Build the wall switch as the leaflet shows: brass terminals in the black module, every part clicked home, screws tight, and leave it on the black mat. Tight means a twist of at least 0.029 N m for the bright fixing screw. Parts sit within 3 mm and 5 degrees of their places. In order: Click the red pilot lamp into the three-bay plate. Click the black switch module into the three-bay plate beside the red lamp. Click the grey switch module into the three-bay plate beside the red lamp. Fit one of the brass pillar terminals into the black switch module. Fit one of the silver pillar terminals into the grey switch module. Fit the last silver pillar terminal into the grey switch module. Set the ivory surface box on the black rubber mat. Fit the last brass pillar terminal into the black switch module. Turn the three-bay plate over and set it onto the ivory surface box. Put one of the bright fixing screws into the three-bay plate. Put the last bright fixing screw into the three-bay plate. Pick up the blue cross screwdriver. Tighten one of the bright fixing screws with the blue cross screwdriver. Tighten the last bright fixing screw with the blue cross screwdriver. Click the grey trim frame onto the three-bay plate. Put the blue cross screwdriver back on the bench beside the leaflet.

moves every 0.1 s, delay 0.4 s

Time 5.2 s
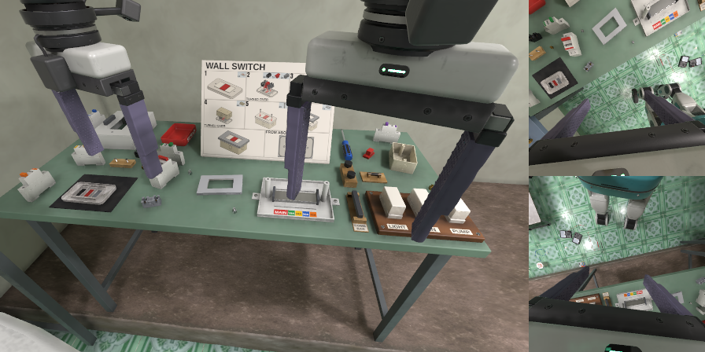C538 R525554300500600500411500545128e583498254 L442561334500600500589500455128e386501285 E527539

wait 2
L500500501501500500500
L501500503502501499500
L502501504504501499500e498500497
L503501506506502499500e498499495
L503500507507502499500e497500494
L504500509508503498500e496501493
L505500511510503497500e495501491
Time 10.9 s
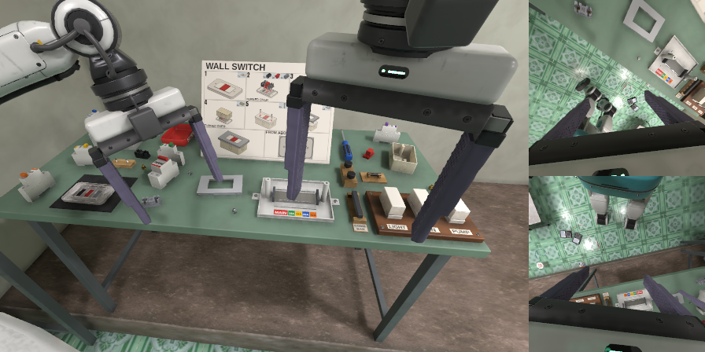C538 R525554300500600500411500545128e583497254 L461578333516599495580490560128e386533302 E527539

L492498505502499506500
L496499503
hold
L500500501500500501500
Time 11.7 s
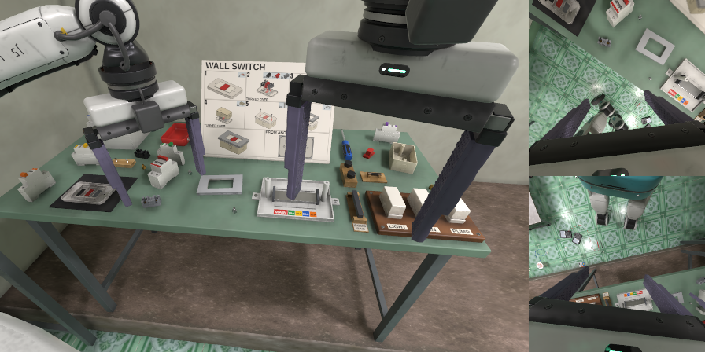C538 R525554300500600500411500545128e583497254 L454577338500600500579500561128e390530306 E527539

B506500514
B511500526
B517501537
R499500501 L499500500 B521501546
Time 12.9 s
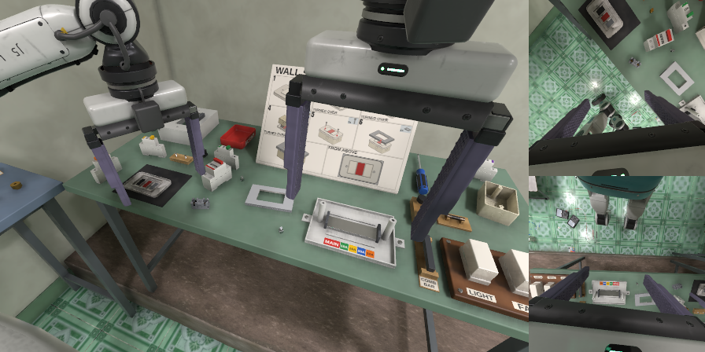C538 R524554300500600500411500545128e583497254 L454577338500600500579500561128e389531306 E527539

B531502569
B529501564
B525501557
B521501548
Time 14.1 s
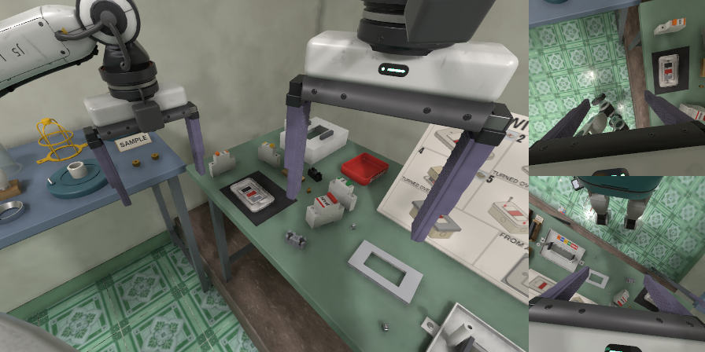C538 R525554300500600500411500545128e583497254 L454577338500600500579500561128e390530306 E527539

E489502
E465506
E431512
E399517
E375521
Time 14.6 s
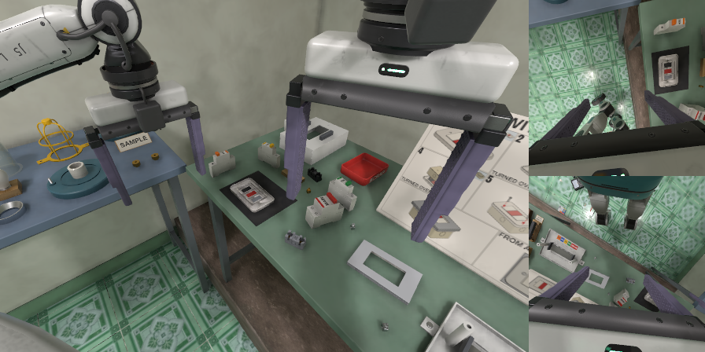C538 R524554300500600500410500545128e583497254 L454577338500600500579500561128e390530306 E527539

E364523
E368522
E386519
E416514
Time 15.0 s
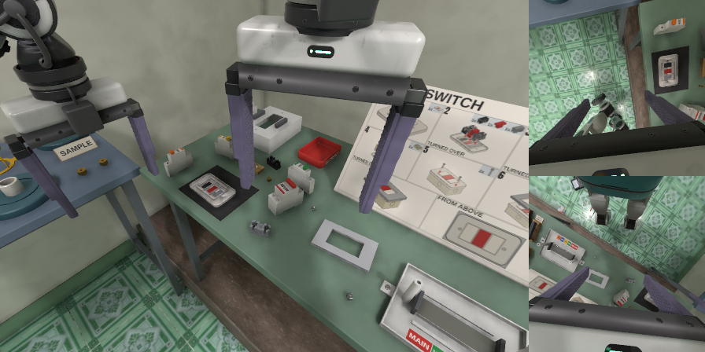C542 R496552305500600500400500508128e568496284 L417575314500600500551500586128e369529260 E505542

hold
hold
hold
hold
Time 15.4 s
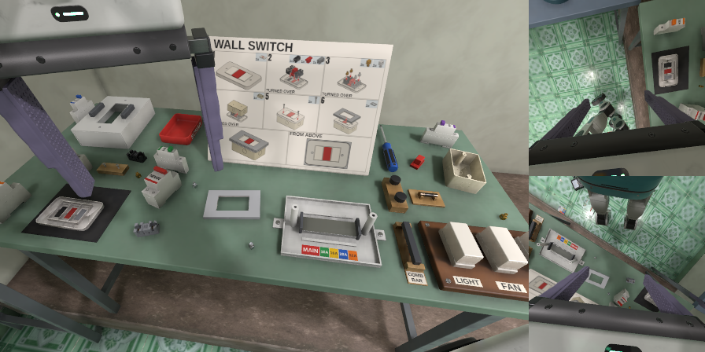C547 R462551295500600500408500461128e535494310 L387574267500600500506500600128e369527197 E477547

hold
hold
hold
R511503509500506500460
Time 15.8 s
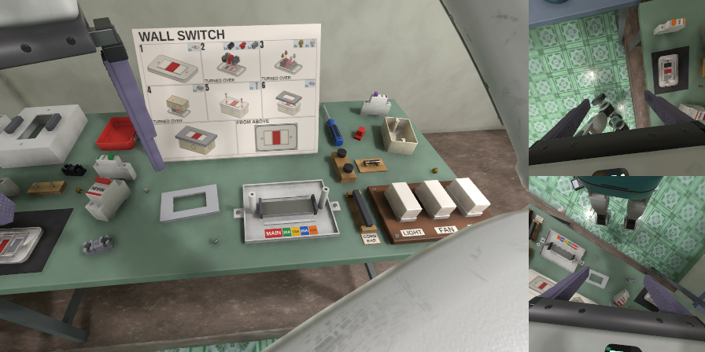C548 R454550291500600500413500451128e525494313 L384573254500600500494500600128e374527183 E471548

R523507519500514500460
R534509528500520500460
R541511533500524500460
R544512536500526500460e550505513
R545512538500526499465e550505509
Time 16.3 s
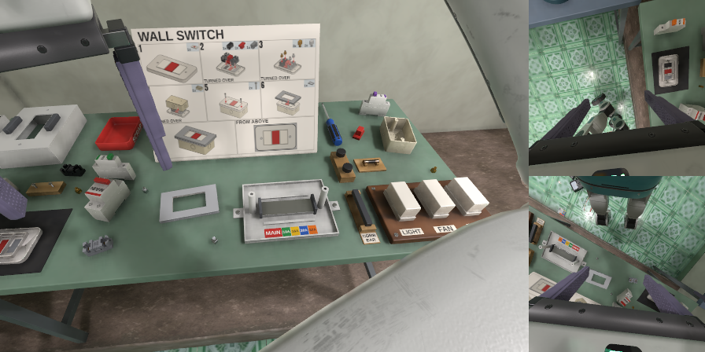C548 R459552295500600500408500460117e531494316 L384574254500600500494500600128e374527183 E471548

R545512538500526499500e548508507
R545512537500527499500e548511504
R545513537500527500500e546512501
R545512538500526500500e544513498
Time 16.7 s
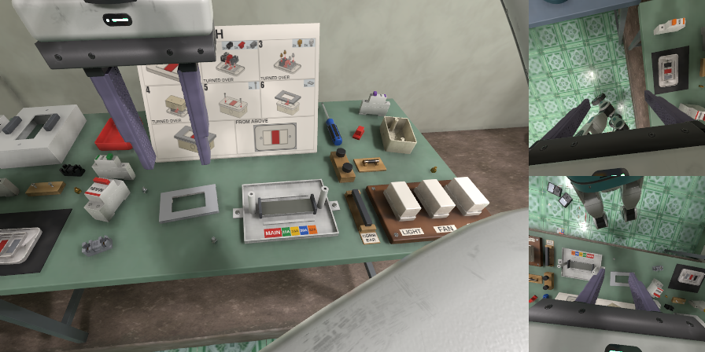C548 R478557310500600500400500497042e552497322 L384573254500600500494500600128e374527182 E471548

R545512537500526499500
R545513538500527499500
R545513538500527499500
R545514538501527499500
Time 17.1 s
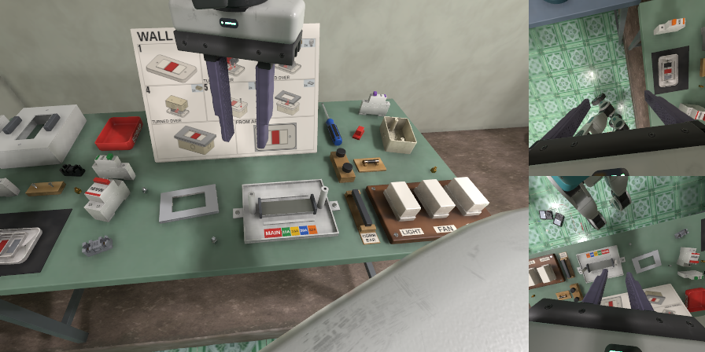C548 R498563327499600500407499537042e573503323 L383573254500600500494500600128e374527182 E471548

R544514538501526499500e527513491
R543514538500526499500e523511491
R542515539500527500500
R542516540501527500500
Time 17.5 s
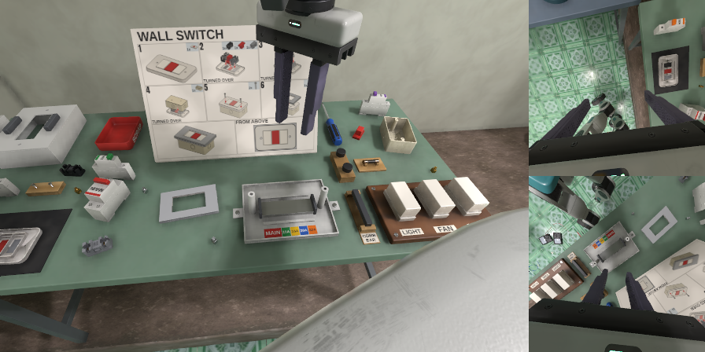C548 R518568343500600500430500571042e589511321 L384573254500600500494500600128e374527182 E471548

R542516540501526499500
R542517539500526499500
R542517539501527499500
R542517540501527499500e499504502
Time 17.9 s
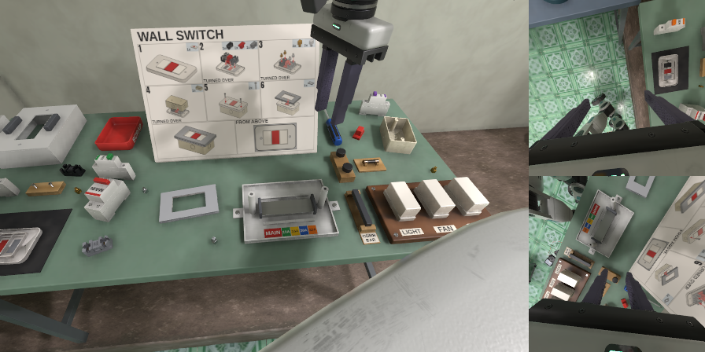C548 R536575361499600499464500593042e598516317 L383573254500600500494500600128e374527182 E471548

R541516540501526500500e494501505
R539518539501526500500
R533526533501527499500
R525533526501527499500
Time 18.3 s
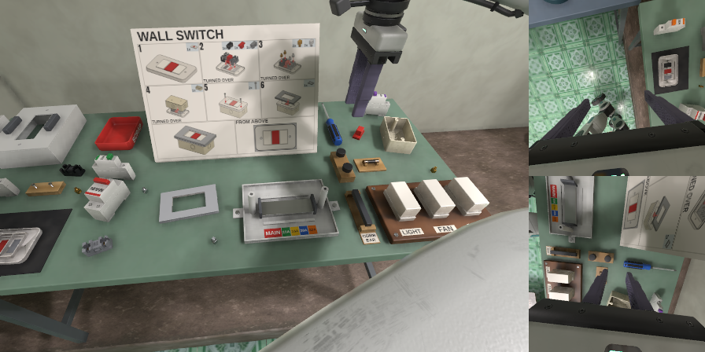C548 R555583378500600499505501600042e599520318 L384573254500600500494500600128e374527182 E471548

R513534516501522499500
R504530506501516500500
R499518501501508500500
hold
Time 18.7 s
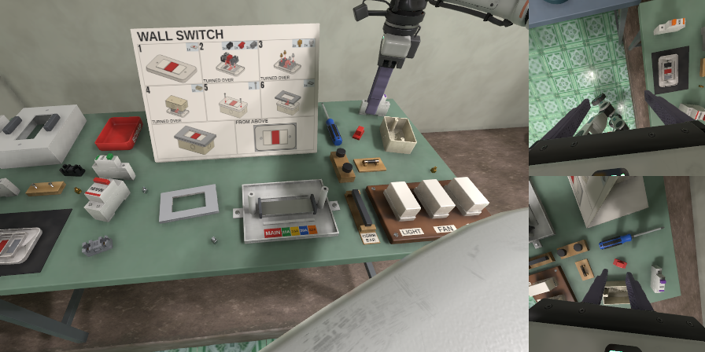C548 R570594392500600499544501590042e594524321 L384573254500600500494500600128e374527182 E471548

R499500501501500500500
hold
hold
hold
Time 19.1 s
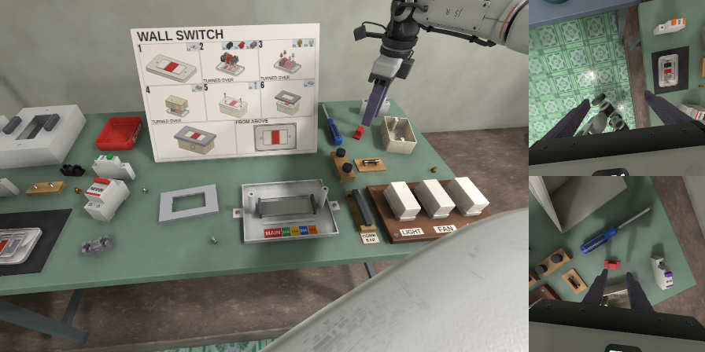C548 R571602393500600499557501582042e593527322 L383573254500600500494500600128e374527182 E471548

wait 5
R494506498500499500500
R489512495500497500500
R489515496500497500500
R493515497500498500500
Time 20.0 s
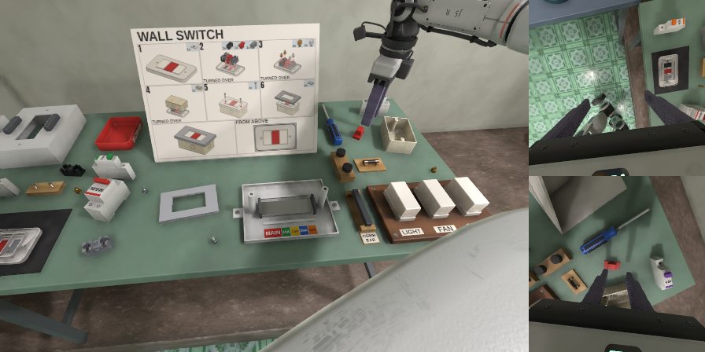C548 R571602394500600500557500582042e594527322 L384573254500600500494500600128e374527182 E471548

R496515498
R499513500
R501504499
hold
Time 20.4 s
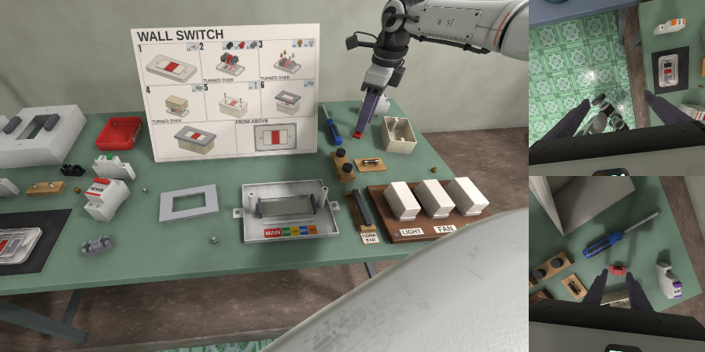C548 R567608392500600500554500584042e593528323 L384573254500600500494500600128e374527183 E471548

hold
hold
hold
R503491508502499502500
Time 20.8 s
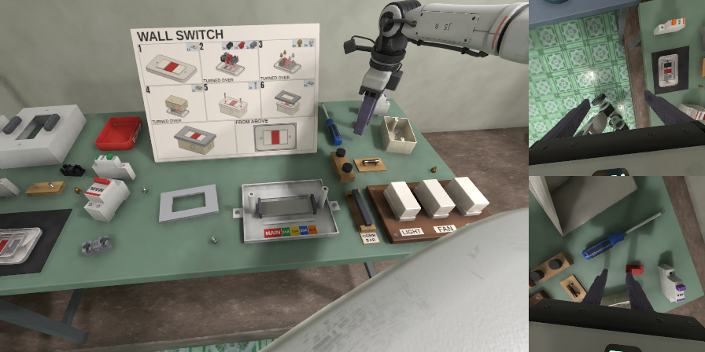C548 R567608392500600500554500584042e593528323 L384573254500600500494500600128e374527182 E471548

R507484517503497505500
R510488523504496507500
R511497525504496507500
R507500517503497504500
hold
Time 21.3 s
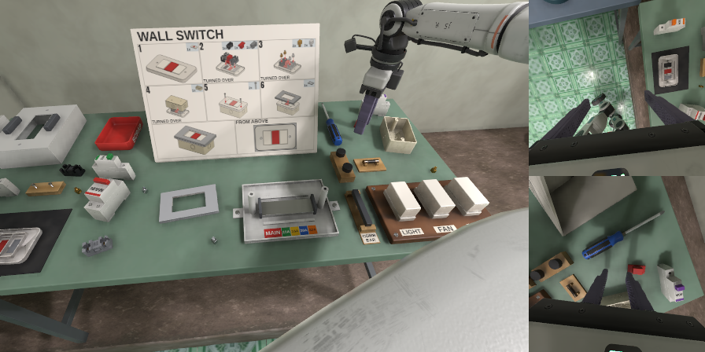C548 R568606395498600502553500585042e593528323 L384573254500600500494500600128e374527182 E471548

hold
R501500500
hold
hold
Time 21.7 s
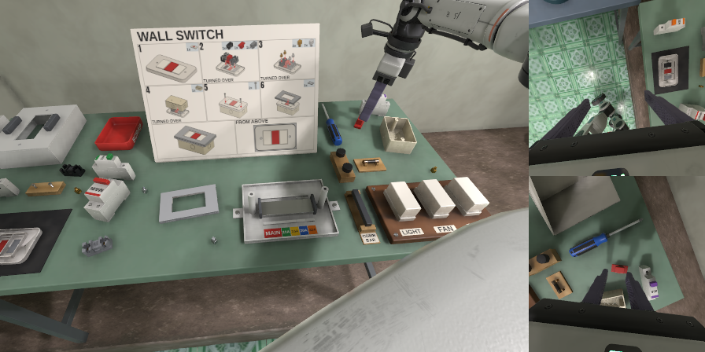C548 R572604402489599506548500587042e590530324 L384573254500600500494500600128e374527182 E471548

hold
hold
hold
R498508503
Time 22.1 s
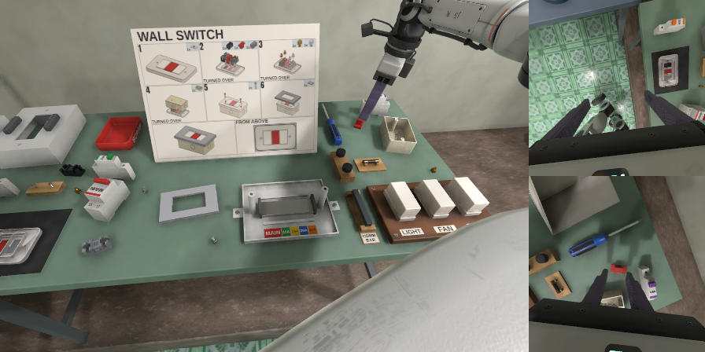C548 R572604403490599506549500587042e590530325 L384573254500600500494500600128e374527182 E471548

R496516506500499500500
R497520505
R498517502
R500510500
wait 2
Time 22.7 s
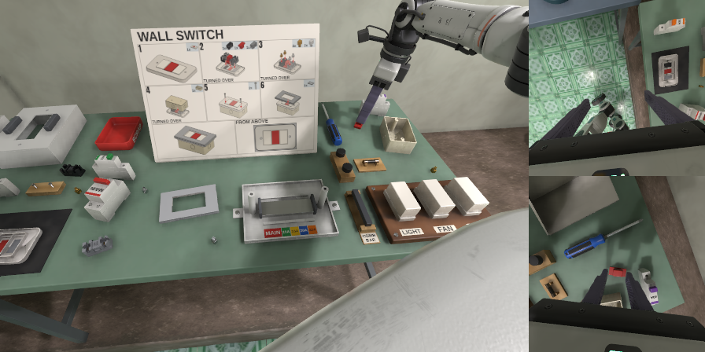C548 R571609404490599506548500588042e587533326 L384573254500600500494500600128e374527182 E471548

R500500500500500501460
R500500500500500501460
R500500500500500500460
hold
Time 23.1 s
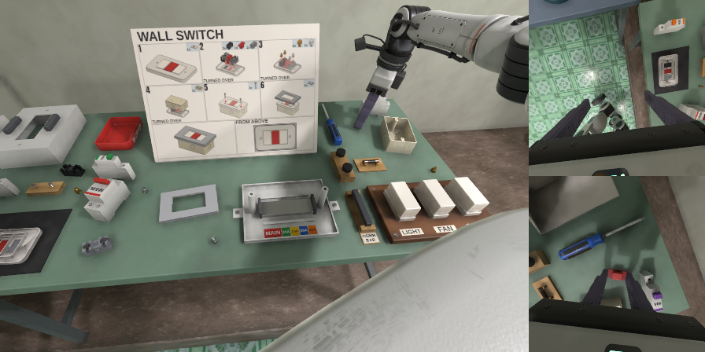C548 R571612404490599506548500588042e586534327 L384573254500600500494500600128e374527182 E471548

R500500500500500500462
hold
hold
hold
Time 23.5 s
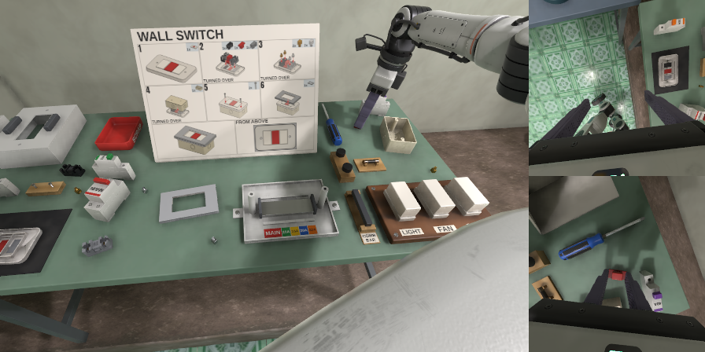C548 R571612404489599506548500588023e587534326 L384573254500600500494500600128e374527182 E471548

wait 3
R500486500
R500469500
R500455500
R498449497
R491452486
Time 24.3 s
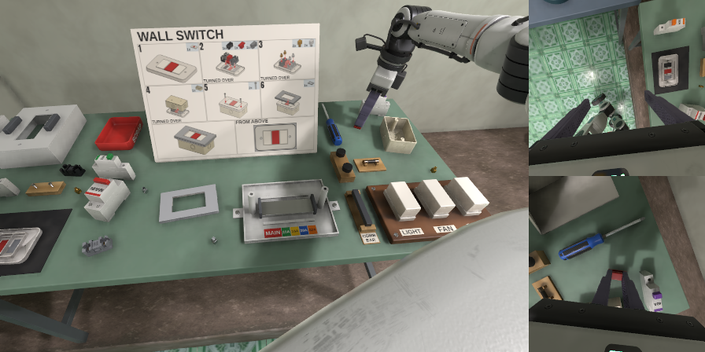C548 R571610404489599506548500588023e587533326 L384573254500600500494500600128e374527182 E471548

R482460473
R475477462e530488480
R471492455
R468500451
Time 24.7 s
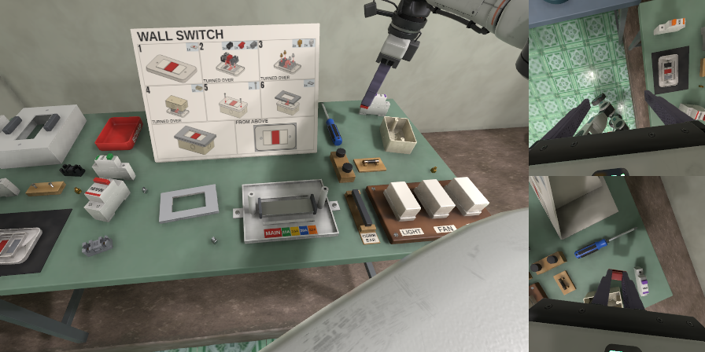C548 R569589402489599506548500588023e590525324 L384573254500600500494500600128e374527182 E471548

R467501450
R469500452
R472500456
R477501464
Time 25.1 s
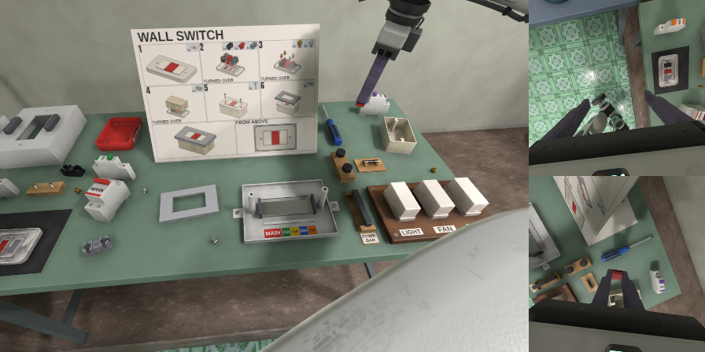C548 R557583383490599507548499588023e603523315 L383574254500600500494500600128e374527182 E471548

R482501473
R489501485
hold
hold
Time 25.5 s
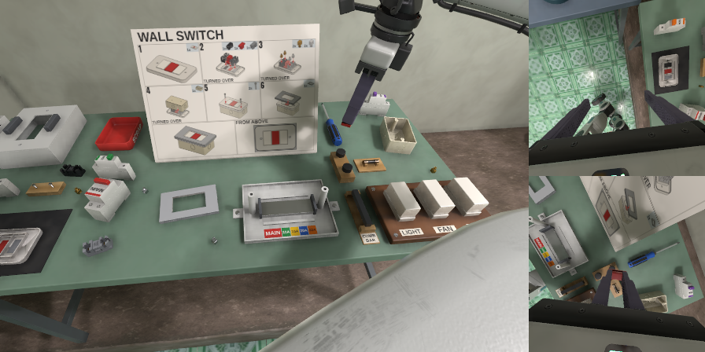C548 R544583363489599507548499588023e608525311 L384574254500600500494500600128e374527183 E471548

R500500500
hold
B501500505
B502500514
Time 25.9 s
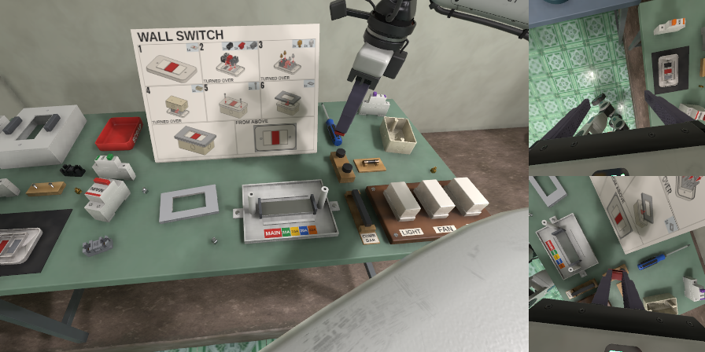C548 R543583361489599506548500588023e609525311 L384574254500600500494500600128e374527182 E471548

B503500526
R499500500 B505500537
R499500500 L499500499 B507500546
B508501554
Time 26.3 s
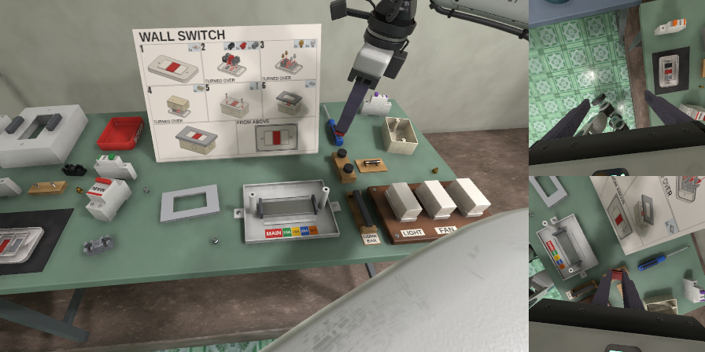C548 R542583361489599506548500588023e608525311 L383574254500600500494500600128e374527182 E471548

R499500501 B508501562
L500500499 B509501569
B510500573
R499500500 B511500576
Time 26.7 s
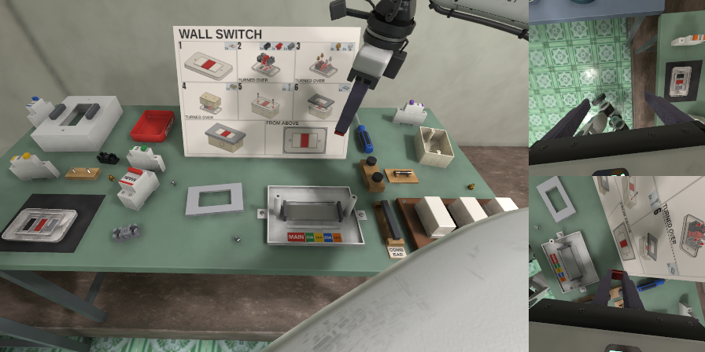C548 R542583361489599506548500588023e608525311 L383574254500600500494500600128e374527182 E471548

L500500500 B511501578
B511501578
B510501576
B510501573
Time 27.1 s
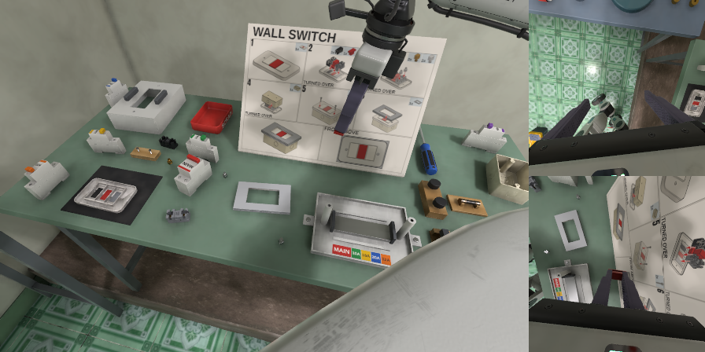C548 R542583361489599506548500588023e608525311 L383574253500600500494500600128e374527182 E471548

B509501568
B508500562
R501500500 B507500554
B506500545
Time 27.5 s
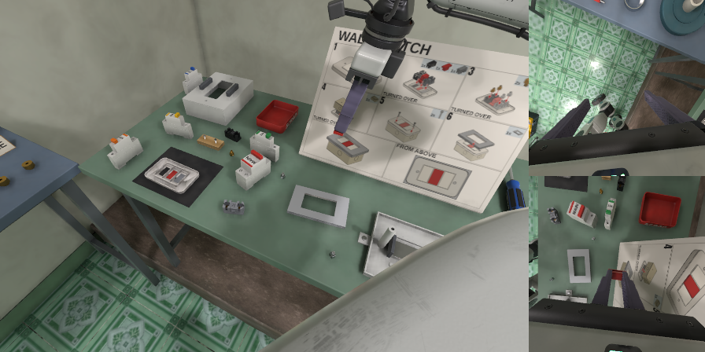C548 R542583361489599506548500588023e608525311 L383574253500600500494500600128e374527182 E471548

R501500500 B505500536
L500500501 B504500526
R501500500 B502500515
R502500500 L501500501
